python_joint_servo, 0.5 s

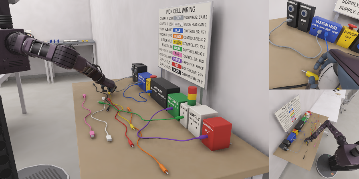R joints 65 78 -94 117 28 -41 104, 470 -289 12, 18 36 -91, 90 -44 0, 10, tips 14 24 90, 15 55 91, 6 37 62, -8 33 56, -17 33 50. Torso joints 660. Base. Camera -224 -1340 417, 62 73 -30, 76 -65 -2
arm.servo_j([1.129, 1.361, -1.635, 2.034, 0.492, -0.707, 1.810])
arm.gripper.move(0.010)
arm.move_thumb(0.014, 0.024, 0.090)
arm.move_index(0.015, 0.055, 0.091)
arm.move_middle(0.006, 0.037, 0.062)
arm.move_ring(-0.008, 0.033, 0.056)
arm.move_little(-0.017, 0.033, 0.050)
torso.move(0.660)
base.move(0.000, 0.000, 0.000)

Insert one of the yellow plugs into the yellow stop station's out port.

arm.servo_j([1.098, 1.330, -1.635, 2.008, 0.445, -0.702, 1.849])
arm.gripper.move(0.013)
arm.move_thumb(0.014, 0.022, 0.090)
arm.move_index(0.014, 0.057, 0.091)
arm.move_little(-0.018, 0.033, 0.050)
